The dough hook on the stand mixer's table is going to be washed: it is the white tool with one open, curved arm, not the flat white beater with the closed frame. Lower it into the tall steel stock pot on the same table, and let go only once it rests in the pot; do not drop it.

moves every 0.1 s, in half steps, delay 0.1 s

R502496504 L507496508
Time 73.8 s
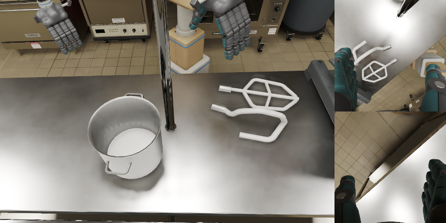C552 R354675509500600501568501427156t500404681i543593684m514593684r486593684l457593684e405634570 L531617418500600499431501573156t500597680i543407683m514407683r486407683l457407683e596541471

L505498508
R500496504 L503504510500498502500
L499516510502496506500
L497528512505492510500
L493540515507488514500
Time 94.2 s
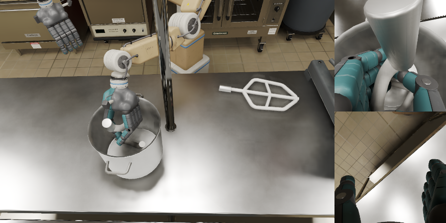C552 R354675509500600501568501427156t500404681i543593684m514593684r486593684l457593684e405635570 L447683364495583445402506517000t500514678i543491683m514491683r486491683l457491683e509634461

L511504491488474503500t500481491i500510496m500508496r500508496l500510496
L513504487484478507500t500478489i500511496m500510496r500510496l500511496
L517508483481482511500t500483492
L516506479477488514500t500490495i500506498m500504498r500504498l500506498
L516506479479492514500t500495498i500503499m500502499r500502499l500503499
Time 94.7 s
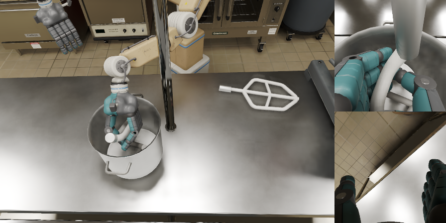C552 R354675509500600501568501427156t500404681i543593684m514593684r486593684l457593684e405634570 L450686358502576435400500498000t500508676i543494682m514494682r486494682l457494682e507634462

L513504485485496509500t500501500i500501500m500499500r500499500l500501500
L512504493490498505500t500505502i500499501m500496501r500496501l500499501
L510504501498500500500t500501500i500501500m500499500r500499500l500501500
L510506505502500496500t500491496i500505498m500503498r500503498l500505498
L511504507506500494500t500482491i500509496m500508496r500508496l500509496
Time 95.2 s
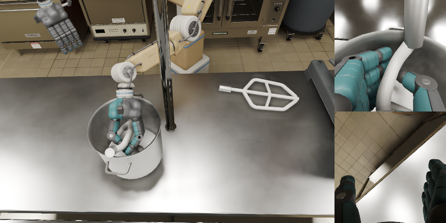C552 R354675509500600501568501427156t500404681i543593684m514593684r486593684l457593684e405634570 L452688354499570428400495496000t500511677i543493682m514493682r486493682l457493682e511639463

L509504509508502493500t500482491
L509500509508504493500m500507497r500507497
L509500509508504495500m500507497r500507497
L507496510504502498500t500485492
L505494508t500490495i500505498m500504498r500504498l500505498
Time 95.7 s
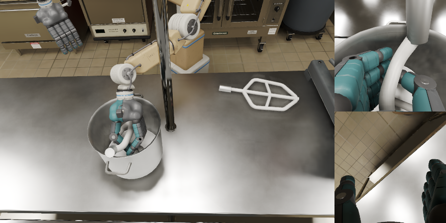C552 R354675509500600501568501427156t500404681i543593684m514593684r486593684l457593684e405634570 L453690355501574433400500498000t500508676i543494682m514494682r486494682l457494682e509636462

Lt500495498i500503499m500501499r500501499l500503499
Lt500501500i500501500m500499500r500499500l500501500
Lt500506502i500499501m500497501r500497501l500499501
Lt500508503i500499501m500496502r500496502l500498501
L507494508i500499501m500496501r500496501l500499501
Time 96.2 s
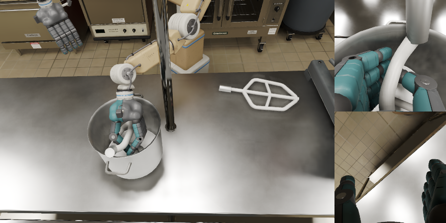C552 R354675509500600501568501427156t500404681i543593684m514593684r486593684l457593684e405634570 L453690355502574433400500498000t500510677i543493682m514493682r486493682l457493682e509635462

L509496507t500504502m500497501r500497501
Lt500504502m500499501r500499501
Lt500501502
Lt500500501i500502500m500500501r500500501l500502500
Lt500498501m500501500r500501500
Lt500504500i500493500m500492500r500492500l500493500
L505494508t500509500i500487500m500486500r500486500l500487500
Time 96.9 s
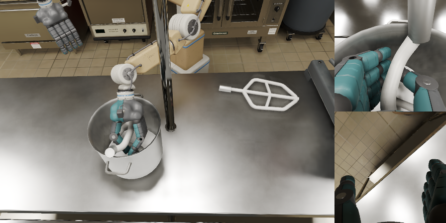C552 R354675509500600501568501427156t500404681i543593684m514593684r486593684l457593684e405634570 L454691355502574433400500498000t500516680i543492684m514492684r486492684l457492684e510636462

Lt500515500i500482500m500482500r500482500l500482500
L505492510t500518500i500481500m500481500r500481500l500481500
Lt500520500i500483500m500483500r500483500l500483500
L503492510t500521500i500481500m500481500r500481500l500481500
L503490510t500521500i500481500m500481500r500481500l500481500
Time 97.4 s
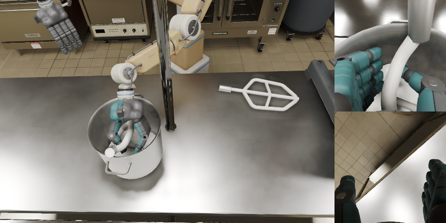C552 R354675509500600501568501427156t500404681i543593684m514593684r486593684l457593684e405634570 L454690356502574433400500498035t500531680i543470684m514470684r486470684l457470684e510637462

L503490510t500517500i500485500m500485500r500485500l500485500
L507490508i500489500
L509488507i500491500m500494500r500494500l500494500
L511488507i500492500
L509486507
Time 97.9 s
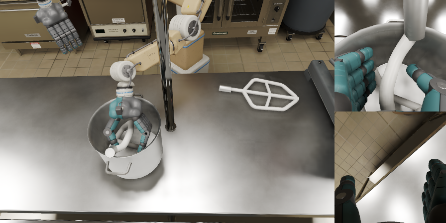C552 R353675509500600501568500427156t500404681i543593684m514593684r486593684l457593684e405634570 L453689357501574433400501499073t500551680i543452684m514452684r486452684l457452684e511638463

L509486509i500494500
L507482512i500494500
L505480514
L501476516i500496500
L499472520i500499500
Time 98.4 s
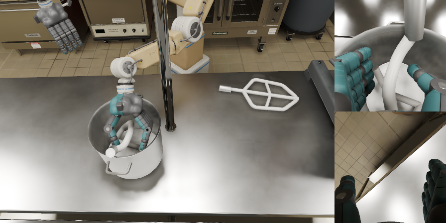C552 R354675509500600501568501427156t500404681i543593684m514593684r486593684l457593684e405634570 L454686359502574433400500498078t500553680i543449684m514449684r486449684l457449684e512640463

L500464524i500501500
L500456528
L498444530
L497430534
L495412536
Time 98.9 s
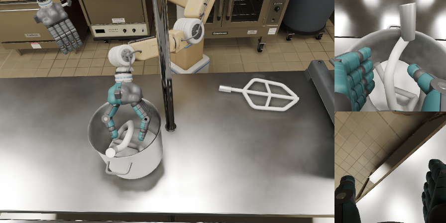C552 R354675509500600501568501427156t500404681i543593684m514593684r486593684l457593684e405634570 L453676365501574433400500498078t500553680i543449684m514449684r486449684l457449684e514643465

L493400537
L493392535
L492396531
L494406523
L495422518
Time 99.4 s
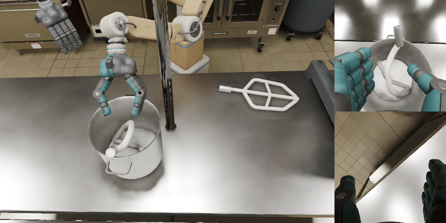C552 R353675509500600501568501427156t500404681i543593684m514593684r486593684l457593684e405634570 L451652373501574433400500499078t500553680i543449684m514449684r486449684l457449684e511638463

L497440514
L499458510
L500478506
hold
hold
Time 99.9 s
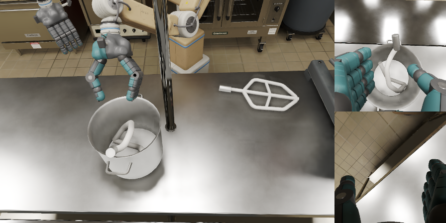C552 R353675509500600501568501427156t500404681i543593684m514593684r486593684l457593684e405634570 L450638376502574433400501498078t500553680i543449684m514449684r486449684l457449684e508632461

hold
hold
L500496502
L500498502
hold
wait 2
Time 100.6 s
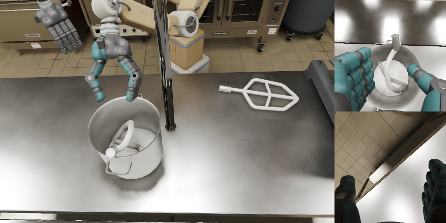C552 R353675509500600501568501427156t500404681i543593684m514593684r486593684l457593684e405634570 L449639375502574433400501498078t500553680i543449684m514449684r486449684l457449684e508632461

hold
hold
hold
hold
hold
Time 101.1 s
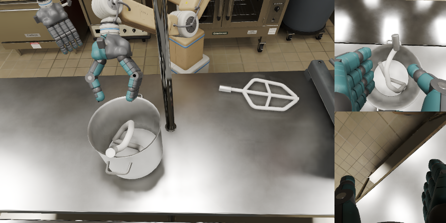C552 R353675509500600501568501427156t500404681i543593684m514593684r486593684l457593684e405634570 L449639375502574433400501498078t500553680i543449684m514449684r486449684l457449684e508632461

hold
hold
hold
hold
hold
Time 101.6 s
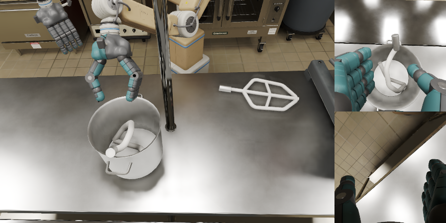C552 R353675509500600501568501427156t500404681i543593684m514593684r486593684l457593684e405634570 L449639375502574433400501498078t500553680i543449684m514449684r486449684l457449684e508632461

done
